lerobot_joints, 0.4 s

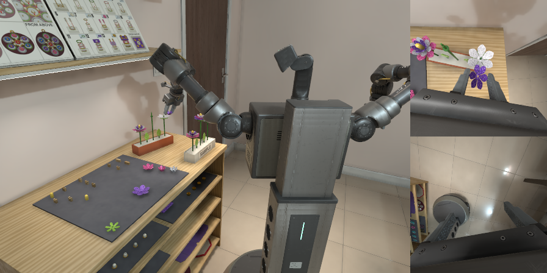R joints -5 128 3 118 -68 31 127, 360 -520 184, 0 0 -100, 0 -100 0, 110. L joints -18 134 12 110 -61 7 -2, 492 562 215, 32 34 -88, 73 -68 0, 39. Torso joints 602. Base. Camera -932 370 654, 92 -1 -38, -1 -100 1
{"right_j1.pos": -5.0, "right_j2.pos": 127.6, "right_j3.pos": 3.4, "right_j4.pos": 117.5, "right_j5.pos": -68.2, "right_j6.pos": 31.4, "right_j7.pos": 126.6, "right_grip.pos": 100, "left_j1.pos": -18.2, "left_j2.pos": 134.3, "left_j3.pos": 11.8, "left_j4.pos": 109.6, "left_j5.pos": -61.1, "left_j6.pos": 7.0, "left_j7.pos": -2.1, "left_grip.pos": 36, "t1.pos": 601.7, "forward.pos": 0.0, "left.pos": 0.0, "turn_left.pos": 0.0}

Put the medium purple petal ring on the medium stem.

{"right_j1.pos": -4.9, "right_j2.pos": 127.6, "right_j3.pos": 3.3, "right_j4.pos": 117.5, "right_j5.pos": -68.2, "right_j6.pos": 31.4, "right_j7.pos": 126.5, "right_grip.pos": 100, "left_j1.pos": -22.7, "left_j2.pos": 134.3, "left_j3.pos": 11.2, "left_j4.pos": 99.9, "left_j5.pos": -58.4, "left_j6.pos": 8.9, "left_j7.pos": -8.6, "left_grip.pos": 34, "t1.pos": 601.7, "forward.pos": -0.1, "left.pos": 0.0, "turn_left.pos": 0.0}
